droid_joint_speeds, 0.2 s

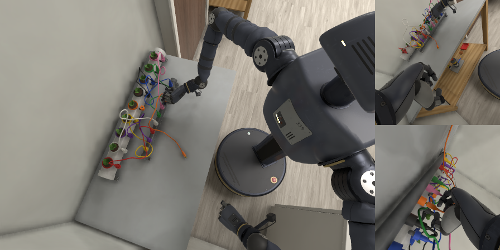R joints 17 73 -80 97 -74 -59 66, 454 -468 102, 75 -63 -17, 64 77 0, 7, tips 17 31 105, 18 62 108, 6 45 64, -10 42 57, -22 41 52. L joints 84 68 -122 121 81 -24 -21, 379 200 138, 0 0 -100, -34 94 0, 11, tips 17 -28 107, 18 -65 108, 6 -43 74, -10 -40 66, -21 -39 60. Torso joints 781. Base. Camera 474 94 1106, -8 -32 -94, -92 38 -5

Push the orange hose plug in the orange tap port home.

[0.00, 0.00, 0.00, 0.01, 0.00, 0.00, 0.00, 1.00, 0.000, 0.018, 0.007, 0.000, -0.027, -0.001, 0.000, -0.005, 0.031, 0.000, -0.006, 0.031, 0.005, -0.005, 0.026, 0.00, 0.01, 0.00, 0.00, 0.00, 0.00, 0.00, 0.88, 0.000, 0.000, 0.000, 0.000, 0.000, 0.000, 0.000, 0.000, 0.000, 0.000, 0.000, 0.000, 0.000, 0.000, 0.000, 0.000, 0.000, 0.000, 0.00]
